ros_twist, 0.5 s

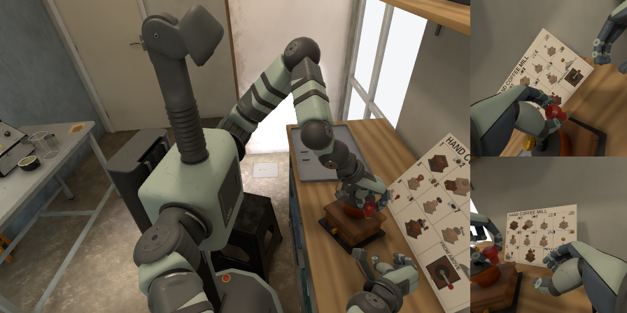R 500 -36 189, -15 83 -53, 98 19 2, 30, tips 12 18 104, 18 61 105, 3 61 105, -10 61 102. L 469 94 215, 5 1 -100, -97 -22 -5, 21, tips 13 -24 104, 20 -58 105, 5 -57 104, -9 -37 47. Base. Camera 328 -438 780, -30 74 -61, 95 29 -12

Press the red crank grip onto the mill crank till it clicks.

right_twist: {linear: {x: 0.001, y: 0.000, z: 0.000}, angular: {x: 0.00, y: 0.00, z: 0.00}}
right_gripper: {position: 0.030}
right_thumb: {thumb_x: 0.000, thumb_y: 0.000, thumb_z: 0.000}
right_index: {index_x: 0.000, index_y: 0.000, index_z: 0.000}
right_middle: {middle_x: 0.000, middle_y: 0.000, middle_z: 0.000}
right_ring: {ring_x: 0.000, ring_y: 0.000, ring_z: 0.000}
left_twist: {linear: {x: -0.001, y: 0.002, z: 0.017}, angular: {x: 0.00, y: 0.00, z: 0.00}}
left_gripper: {position: 0.007}
left_thumb: {thumb_x: -0.002, thumb_y: 0.010, thumb_z: 0.009}
left_index: {index_x: 0.002, index_y: -0.005, index_z: 0.001}
left_middle: {middle_x: 0.001, middle_y: -0.005, middle_z: 0.003}
left_ring: {ring_x: 0.000, ring_y: 0.000, ring_z: 0.000}
cmd_vel: {linear: {x: 0.000, y: 0.000}, angular: {z: 0.000}}
